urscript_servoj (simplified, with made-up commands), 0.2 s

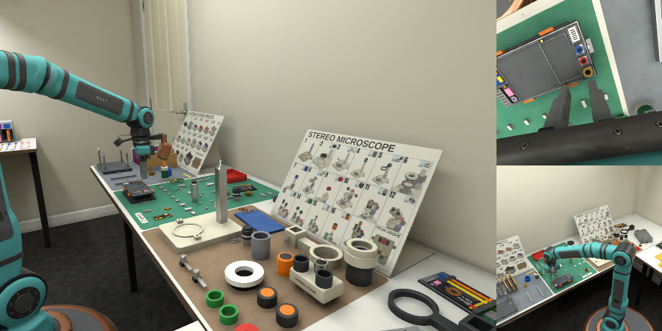R joints 14 -6 118 0 68 37, 554 -125 845, 0 1 -100, 78 62 0, 26. Base. Camera -507 -795 1182, 94 22 -24, 23 -97 0
servoj([0.2503, -0.1039, 2.0627, 0.0062, 1.1868, 0.6475])
rq_move(196)
set_base([0.000, 0.000, 0.0000])

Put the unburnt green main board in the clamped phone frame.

servoj([0.3626, -0.0833, 2.0391, 0.0080, 1.1890, 0.9441])
rq_move(182)
set_base([0.000, 0.000, 0.0004])
